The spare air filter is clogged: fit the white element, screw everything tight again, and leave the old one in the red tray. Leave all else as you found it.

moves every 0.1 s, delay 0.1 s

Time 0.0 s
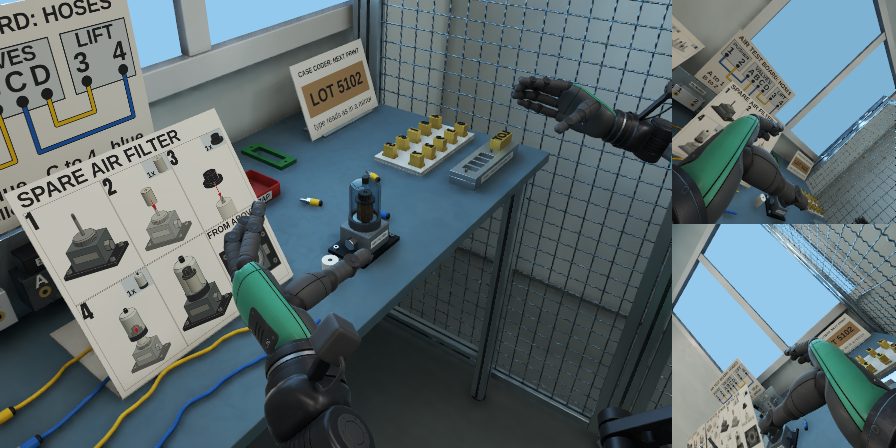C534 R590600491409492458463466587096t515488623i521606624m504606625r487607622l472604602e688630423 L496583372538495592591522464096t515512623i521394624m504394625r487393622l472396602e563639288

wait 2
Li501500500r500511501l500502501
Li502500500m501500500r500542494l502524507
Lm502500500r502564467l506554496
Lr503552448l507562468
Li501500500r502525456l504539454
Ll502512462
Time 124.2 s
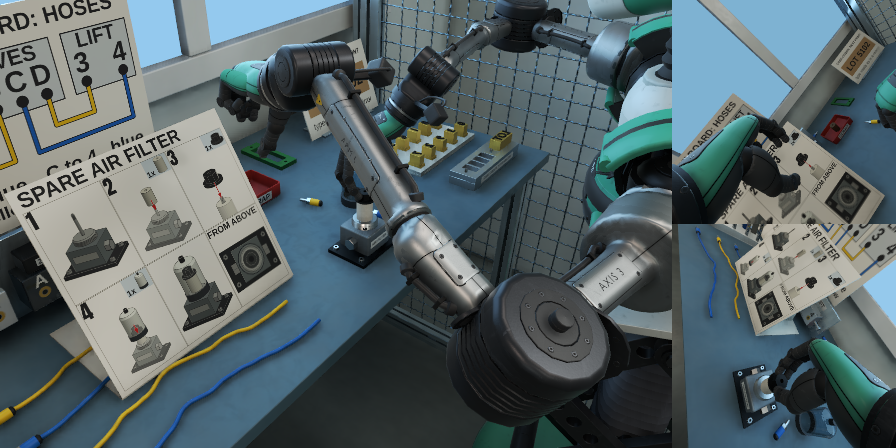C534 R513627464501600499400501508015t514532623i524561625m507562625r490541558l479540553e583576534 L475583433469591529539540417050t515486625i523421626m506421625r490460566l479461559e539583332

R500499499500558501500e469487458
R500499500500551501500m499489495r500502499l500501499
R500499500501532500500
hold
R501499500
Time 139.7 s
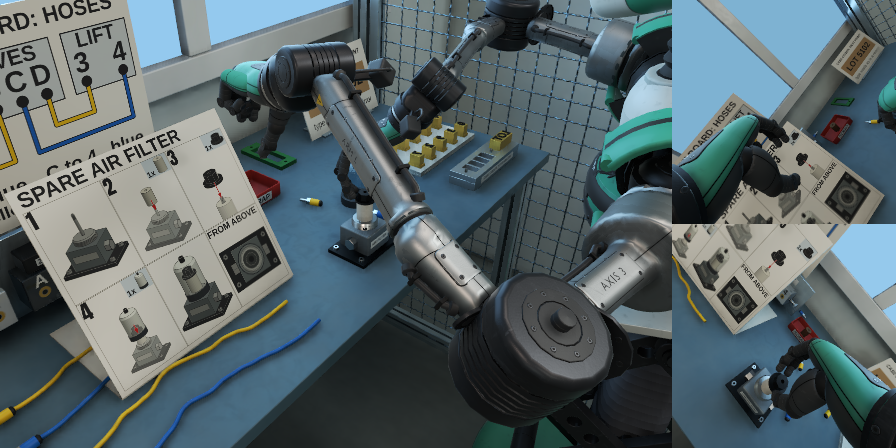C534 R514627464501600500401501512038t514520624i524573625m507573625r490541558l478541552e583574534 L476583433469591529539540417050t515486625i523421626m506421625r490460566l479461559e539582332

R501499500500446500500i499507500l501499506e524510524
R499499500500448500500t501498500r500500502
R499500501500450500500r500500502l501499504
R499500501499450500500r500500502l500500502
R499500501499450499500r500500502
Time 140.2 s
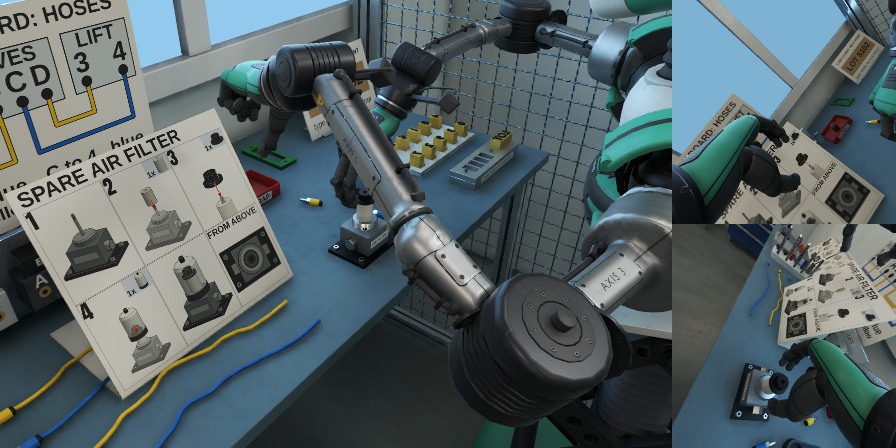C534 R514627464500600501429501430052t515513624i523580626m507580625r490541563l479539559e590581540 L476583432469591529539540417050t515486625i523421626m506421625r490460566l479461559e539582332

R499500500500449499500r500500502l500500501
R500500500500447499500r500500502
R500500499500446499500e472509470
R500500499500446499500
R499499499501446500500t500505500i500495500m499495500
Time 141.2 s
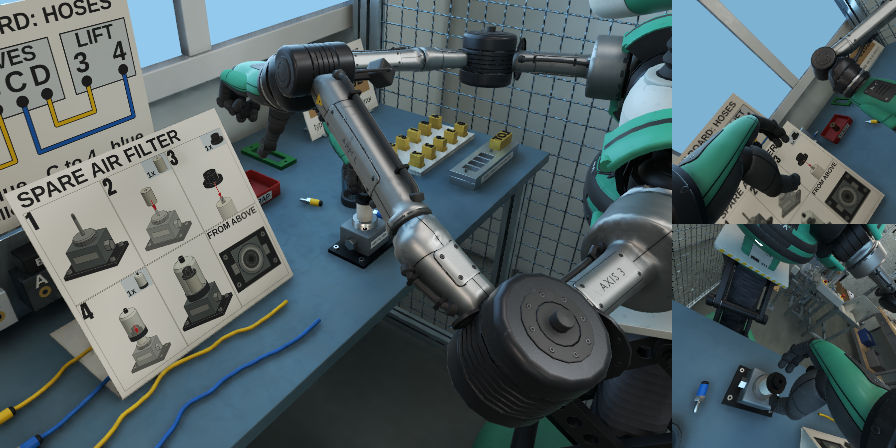C534 R513627463500600500571500430037t515521624i523572626m506572625r490541566l479539560e568585510 L475583432469591529539540417050t515486625i523421626m506421625r490460566l479461559e539582332

Rt500511500i500487500m500488500
Rt500505500i500494500m500494500
R500500500t500500499m500497500
Rt501514495i499494497m500493496r500500499l500500499
R500500500501503500500t503527489i498488495m499487493r500500497l500500497
R500500500500509500500t504535485i498484493m499482491
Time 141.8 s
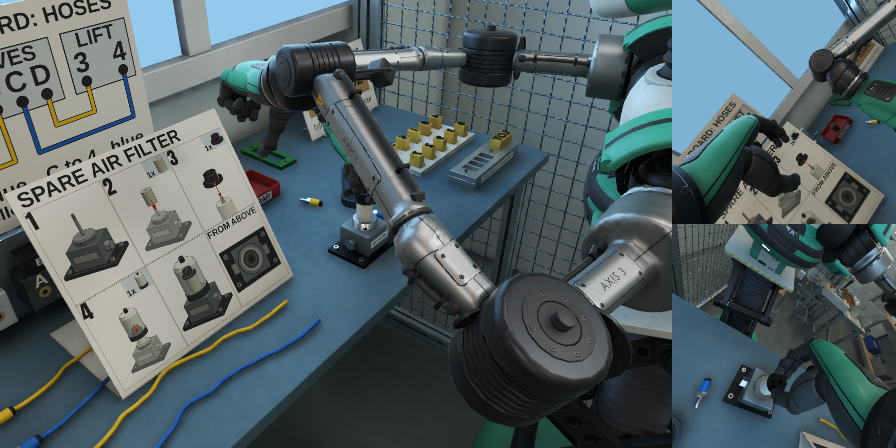C534 R513627464500600500572500431019t516529624i523561625m506564626r490541565l479539559e568585510 L476583432469591529539540417050t515486625i523421626m506421625r490460566l479461559e539582332

R500500500500527501500t503530488i498485494m499484492r500500497
R500500500499545501500t502523492i498488496m500486494r500500497l501500497e523507545
R500500501499555501500
R500500501499557501500t502527490i497487495m499484493r500500497
R501500500499558501500t503531487i497485494m499483492r500500497l500500498e535495542
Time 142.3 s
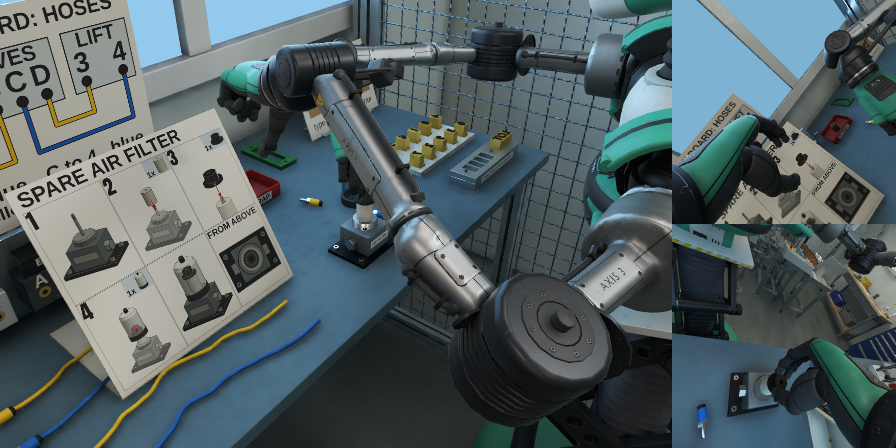C534 R513627464500600500517500401018t515530624i524561625m506564626r490540561l479539555e579588529 L476583433469591529539540417050t515486625i523421626m506421625r490460566l479461559e539583332

R501500500499558501500t504534485i497483493m499481491l500500498
R501500500499555501500r500501497
R501500500499551501500l500501498e518478516
R501500500499546501500t505533486i496484494
R500500500500542500500t506531486i497488495r499501499
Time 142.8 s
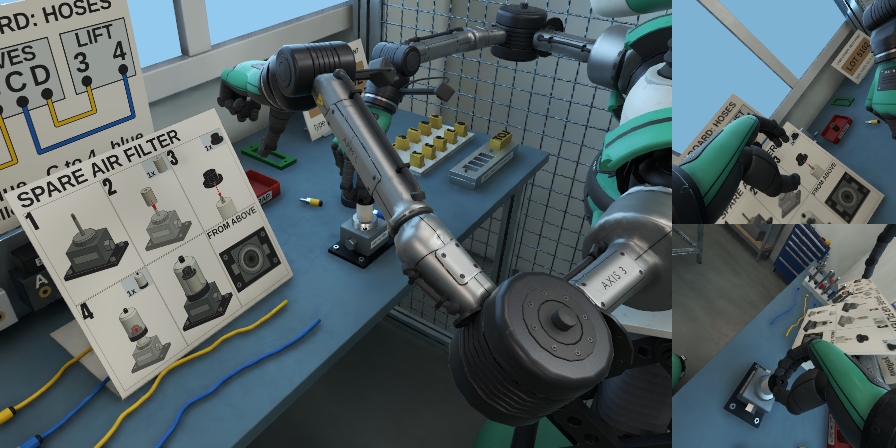C534 R513627464500600500430500429015t513531623i524558624m506565626r490541557l479540552e590579541 L476583432469591529539540417050t515486625i523421626m506421625r490460566l479461559e539583332

R500499500500535500500
R500500501500527500500t508525490i498491496m499483491r499501499l500501499
R500500501500522500500t508519494i499494498m499485493r500501499e495490494
R500499501500521499500r500502499
R500499501500522499500t508523492i499491497m499483492l500501500
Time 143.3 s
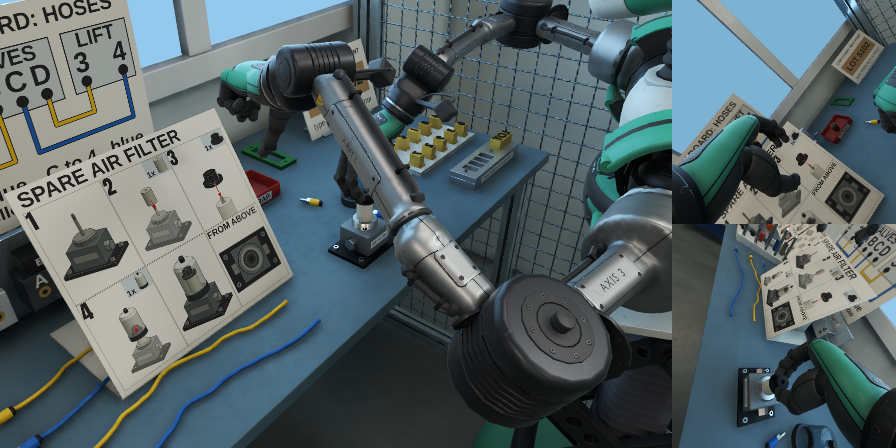C534 R513627464500600499404500473016t512532623i524559625m506566626r490542556l478541551e589574539 L476583432469591529539540417050t515486625i523421626m506421625r490460566l479461559e539582332

R500499501500522500500t508526489i498489496m499481491
R500499501501521500500t509528488
R500499501501521500500m499480490
R500499501500518500500t510528488
R500499501500513500500t511528488
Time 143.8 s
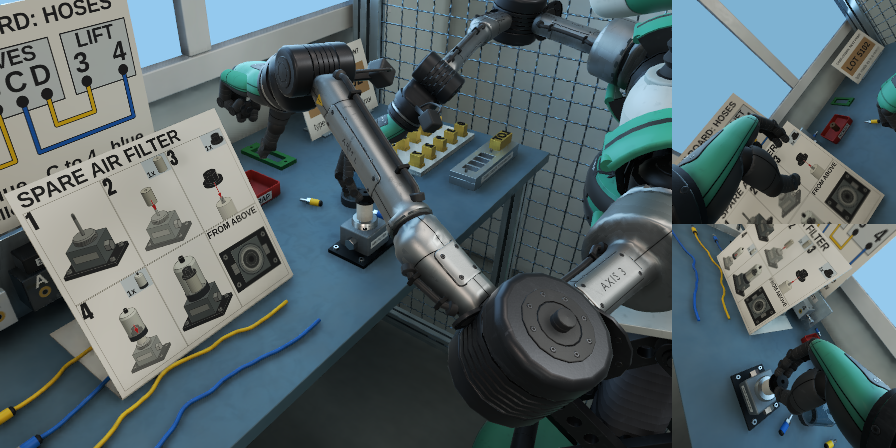C534 R513627464500600500400500509015t512532623i524558624m507566626r490543555l478542551e584573534 L475583432469591529539540417050t515486625i523421626m506421625r490460566l479461559e539582332

R501499501500509499500e495496494
R501499501500508499500t512527489
R500499501500508499500
R501499501500507500500t512526489i497491496
R501499501500507500500t513525490
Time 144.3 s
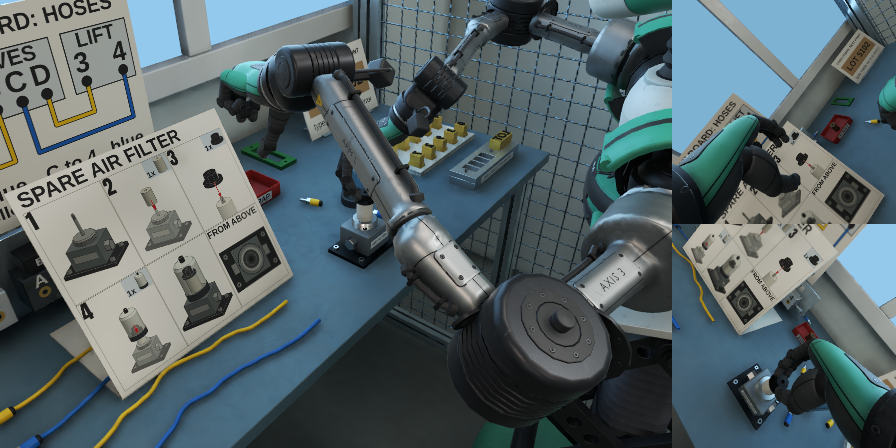C534 R513627464500600499403500524015t511532623i524558624m507566626r490543555l478542551e582572532 L475583432469591529539540417050t515486625i523421626m506421625r490460566l479461559e539582332

R501499502500508499500
R501499502500508499500
R501500500500498500500t514526489
hold
hold
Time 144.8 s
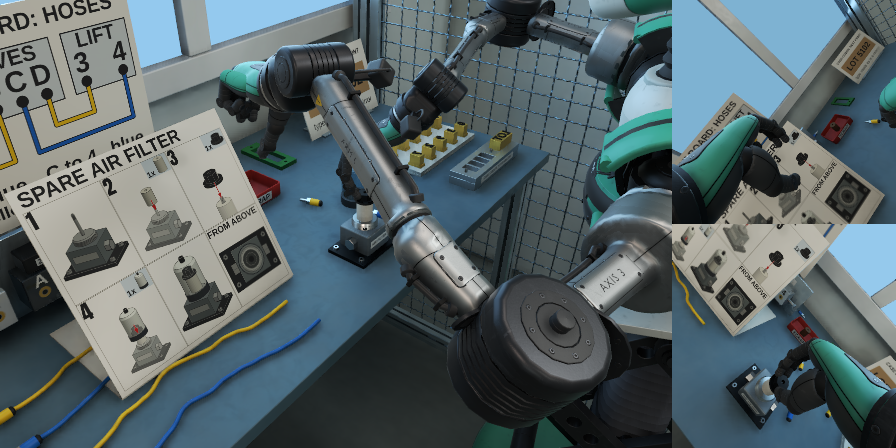C534 R513627463499600499404499528015t513532623i523558624m507566626r490543555l478542551e582572531 L475583432469591529539540417050t515486625i523421626m506421625r490460566l479461559e539582332

R501499500500500500500
hold
Rt507515495i499495498m499489495
Rt500501500i500499500m500499500
R500498501t500499500i500501500m500501500
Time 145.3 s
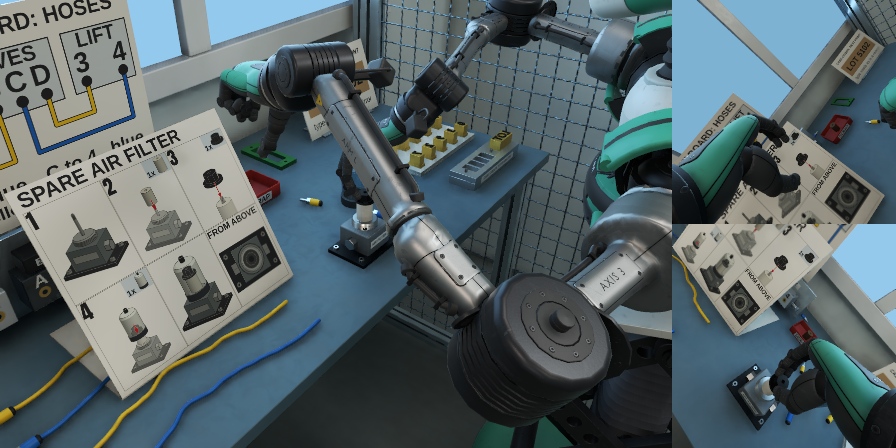C534 R513627463499600499404499526016t514531623i523559625m506566626r490543555l478542551e582572532 L475583432469591529539540417050t515486625i523421626m506421625r490460566l479461559e539582332

R500498501t500498500i500501500m500502500
R500492501t501498500i500502500m500503500
R500482501t501498500i500502500m500503500
R500475505500496500500t501496500i499505500m500504500r500499501l500500501
R500478515501486500500t501490500i500512500m500508499r500498504l500498504
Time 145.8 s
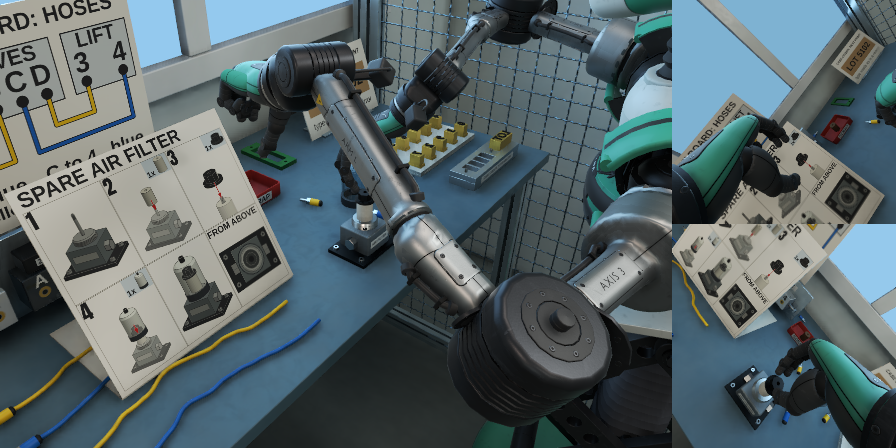C534 R513622464499600499404499527022t514528624i524562625m506569627r490543556l478542551e582571531 L475583433469591529539540417050t515486625i523421626m506421625r490460566l479461559e539582332

R499486526501477499500t501495500i500507500m500502499l501497504
R498494534501471499500t500492500i501510500m500506499r500498506l501499503e532506529
R497498536500469499500t500497501i500504501m500502500r500499504l501498503
R497499537500468500500t500492501i500509501m500508500l501498503
R497500536500468500500t501496501i500504501m500503500r500500502l501499503
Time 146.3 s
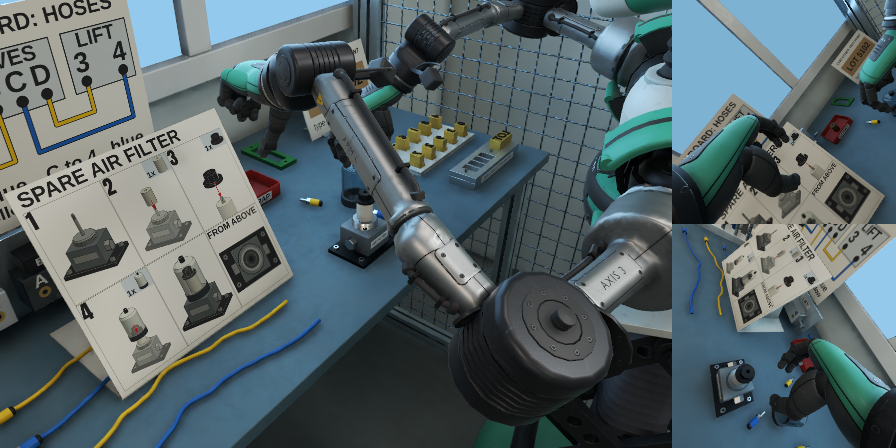C534 R512617480500600500402500478044t514518624i524576626m507577626r490540563l479538556e597573545 L476583433469591529539540417050t515486625i523421626m506421625r490460566l479461559e539582332

R497501536501468500500t501492500i500508500m500507500r500500502
R497503537501469500500t500498500i500502500m500502500r500500502
R497509539501471500500t500493500i500507500m500507500r500500502l500500501
R497514536501475500500t500492500i500508500m500507500l500500501
R498515528501482500500
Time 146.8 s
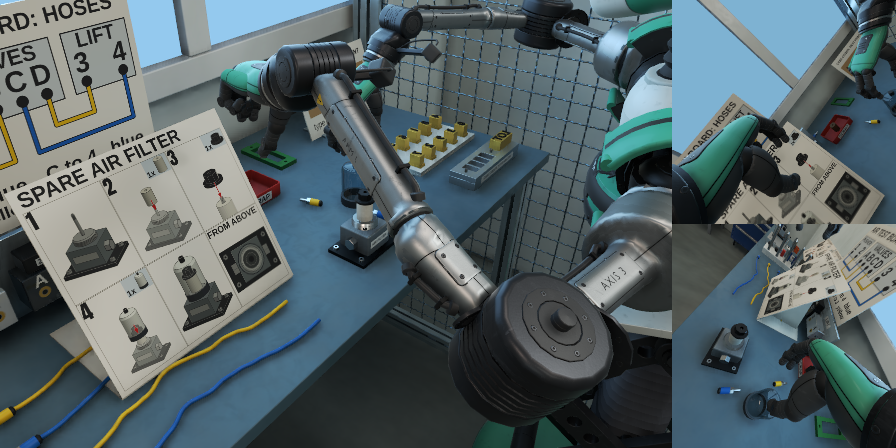C534 R510620497500600500423500436059t515510625i524584626m507585626r490540565l479538559e603580549 L476583432469591529539540417050t515486625i523421626m506421625r490460566l479461559e539582332

R499511518501489500500l500501501
R500505508500495500500
R500501502
hold
hold
